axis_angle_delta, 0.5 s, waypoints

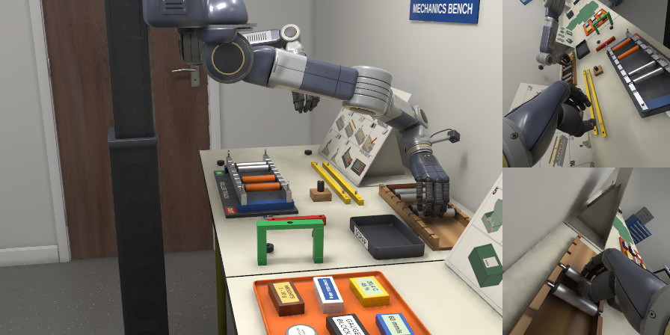R 573 -229 34, -2 -15 -99, -10 -98 15, 15, tips 15 31 124, 21 61 125, 4 61 125, -13 60 122, -28 57 109. L 401 301 203, 0 0 -100, -9 100 0, 26, tips 15 -26 125, 21 -67 126, 4 -67 125, -13 -68 122, -27 -69 109. Base. Camera -125 -1363 511, 21 94 -28, 98 -22 -2

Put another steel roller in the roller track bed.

right position: -2.3 3.2 4.1; rotation: 0.10 0.11 0.99 12.6; gripper: 0.0; thumb: 0.1 1.7 -0.5; index: 0.0 -1.0 -0.3; middle: 0.0 -0.6 -0.2; ring: 0.1 -0.3 -0.2; little: 0.0 -0.1 0.0
left position: 0.0 0.0 0.0; rotation: 0.99 -0.16 0.02 0.1; gripper: 2.6; thumb: 0.0 0.0 0.0; index: 0.0 0.0 0.0; middle: 0.0 0.0 0.0; ring: 0.0 0.0 0.0; little: 0.0 0.0 0.0
base: 0.0 0.0 0.0
